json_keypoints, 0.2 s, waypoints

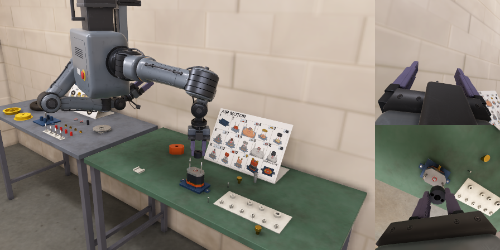R 313 -336 1033, 0 0 -100, 87 -49 0, 37. L 328 233 1246, 86 0 51, 0 -100 0, 94. Base. Camera -401 -1396 1640, 49 80 -35, 85 -52 2
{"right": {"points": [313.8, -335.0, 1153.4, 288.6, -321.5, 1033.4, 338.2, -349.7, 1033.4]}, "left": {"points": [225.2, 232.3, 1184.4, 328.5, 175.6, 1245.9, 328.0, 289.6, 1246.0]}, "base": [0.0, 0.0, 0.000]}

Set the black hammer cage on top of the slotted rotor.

{"right": {"points": [314.9, -319.4, 1095.4, 305.5, -315.4, 975.4, 323.6, -323.9, 975.4]}, "left": {"points": [225.1, 232.3, 1184.7, 328.4, 175.6, 1246.0, 328.0, 289.6, 1246.2]}, "base": [0.5, 0.2, 0.000]}
